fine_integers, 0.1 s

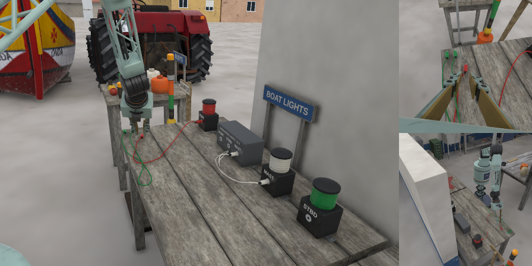R 928 -442 70, 57 -14 -81, -32 -95 -6, 26. Camera -251 -225 599, 83 -36 -42, -39 -92 3
92785,-44179,7031,29080,-5006,9508,2579

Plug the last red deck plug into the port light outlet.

92670,-43742,6317,29260,-5062,9400,2578
